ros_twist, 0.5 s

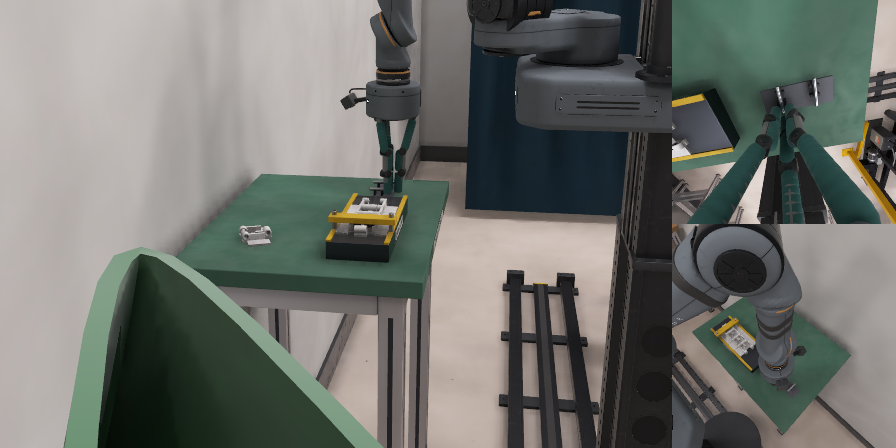R 382 -71 23, 0 0 -100, 50 -87 0, 9. Camera 174 1561 490, 18 -93 -31, -98 -19 -1

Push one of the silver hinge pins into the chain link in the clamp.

twist: {linear: {x: 0.000, y: 0.000, z: 0.009}, angular: {x: 0.00, y: 0.00, z: 0.00}}
gripper: {position: 0.008}
